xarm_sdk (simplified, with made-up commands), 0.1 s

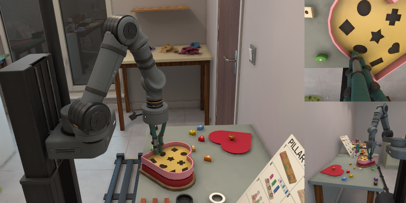R 332 63 66, 0 0 -100, 71 -70 0, 8. Base. Camera 404 -950 696, -7 92 -38, 100 5 -6
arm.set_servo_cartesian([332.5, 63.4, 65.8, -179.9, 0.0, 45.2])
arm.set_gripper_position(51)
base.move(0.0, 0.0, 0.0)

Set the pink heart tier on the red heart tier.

arm.set_servo_cartesian([332.7, 63.4, 61.3, -180.3, 0.0, 45.2])
arm.set_gripper_position(0)
base.move(0.0, -0.2, 0.0)
